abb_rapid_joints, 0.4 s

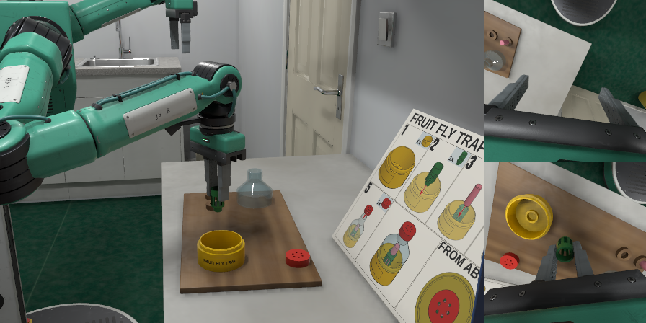R joints -32 70 39 121 78 -103 -2, 370 -537 116, 0 1 -100, -34 94 0, 25. L joints 111 8 -81 102 -67 96 -83, 417 -82 348, 0 0 -100, 0 100 0, 110. Torso joints 652. Camera 107 -1362 461, 34 89 -31, 94 -35 0
T_ROB_R: MoveAbsJ [-32.2,69.8,39.1,121.4,78.0,-102.6,-1.8], vmax, fine, tool0;
T_ROB_R: g_MoveTo 24.9;
T_ROB_L: MoveAbsJ [111.1,8.1,-81.2,102.3,-66.9,96.4,-82.9], vmax, fine, tool0;
T_ROB_L: g_MoveTo 110.0;
Set_torso [652.3];

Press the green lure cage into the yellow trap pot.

T_ROB_R: MoveAbsJ [-39.2,66.4,49.5,114.5,75.9,-104.2,-14.0], vmax, fine, tool0;
T_ROB_R: g_MoveTo 14.5;
T_ROB_L: MoveAbsJ [111.1,8.1,-81.2,102.2,-66.9,96.5,-82.9], vmax, fine, tool0;
